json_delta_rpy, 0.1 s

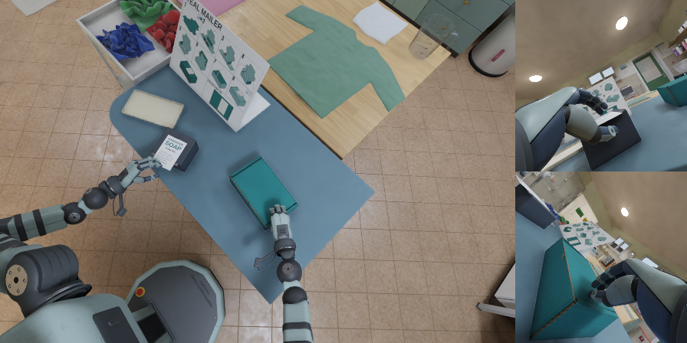R 593 39 944, 30 50 -81, 42 69 59, 3, tips 13 32 105, 18 47 105, 3 47 105, -10 48 102. L 369 386 944, 82 -22 -53, -58 -29 -76, 32, tips 12 -17 105, 20 -62 105, 5 -62 105, -8 -34 56. Base. Camera 412 -31 1814, 25 23 -94, 79 -61 6

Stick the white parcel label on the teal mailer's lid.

{"right": {"grip": 0.14, "thumb": {"thumb_x": -0.6, "thumb_y": -0.1, "thumb_z": -1.4}}, "left": {"grip": 0.40}}
